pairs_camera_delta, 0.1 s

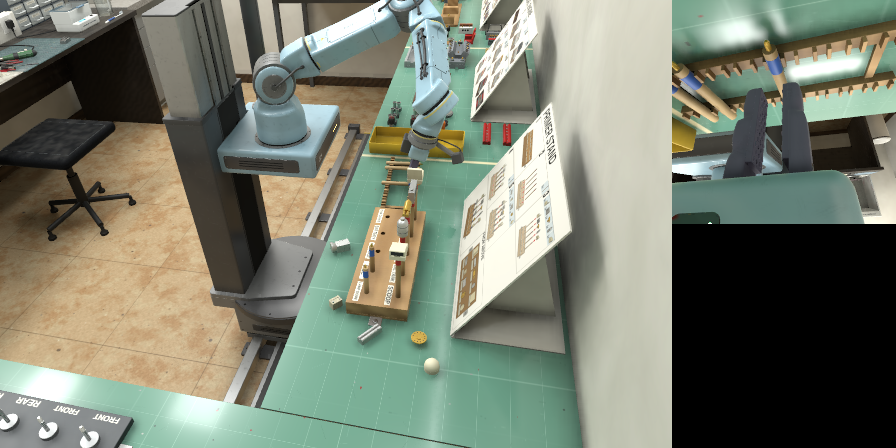R 184 -125 1268, -18 75 64, -19 61 -77, 14. Base. Camera 743, -7 -79 -61

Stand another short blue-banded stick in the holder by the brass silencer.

position x=-1 y=+2 z=+0 rotation rx=+0.0 ry=+0.1 rz=-0.1 | base forward=+0 left=+0 turn_left=+0.0
